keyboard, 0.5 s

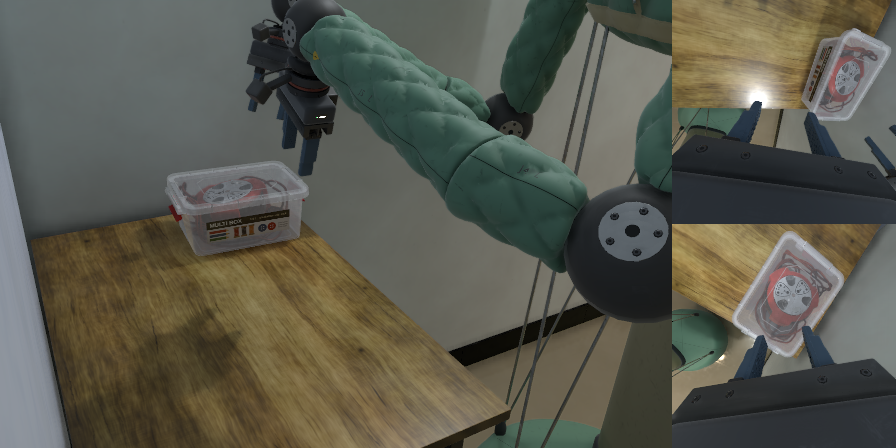R -124 323 1167, -24 94 -24, -94 -16 30, 50. L -51 320 904, -13 95 28, -42 -31 85, 61. Camera 1326, 1 44 90, 100 -3 0

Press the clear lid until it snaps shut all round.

esc
